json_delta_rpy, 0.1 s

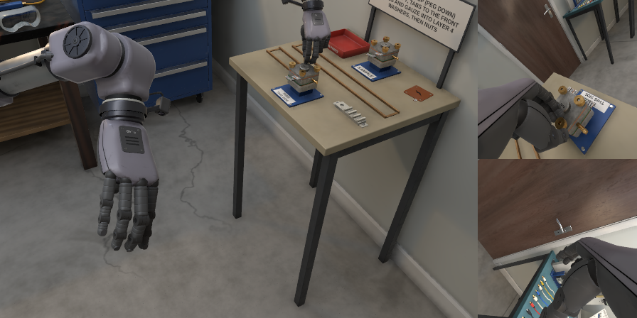R 339 -368 291, -13 -48 -87, 90 -42 9, 96, tips 15 -12 123, 26 105 124, 5 106 125, -16 106 122, -40 102 103. L 245 541 106, -1 0 -100, -64 77 1, 19, tips 16 -29 124, 22 -64 125, 5 -64 125, -11 -40 62, -27 -37 57. Base. Camera 700 -662 797, -37 65 -66, 86 52 3

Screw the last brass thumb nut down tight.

{"left": {"position": {"x": -0.4, "y": 0.2, "z": 0.0}, "rotation": {"roll": 0.1, "pitch": 0.1, "yaw": 8.5}, "ring": {"ring_x": 0.2, "ring_y": 0.9, "ring_z": 1.5}}}
